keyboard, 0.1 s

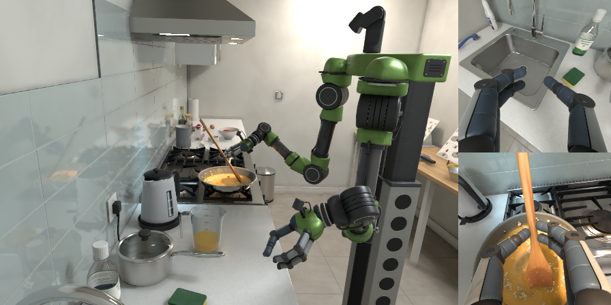R 0 490 1575, -85 53 -1, -2 0 100, 8, tips 0 -15 145, 12 10 146, -12 11 146. L 121 449 657, -74 50 -45, -47 9 88, 28, tips 0 23 145, 12 -22 147, -12 -22 146. Base. Camera 685, 1 29 96, 100 -3 0

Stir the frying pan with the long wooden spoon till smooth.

R> x8 L> x1
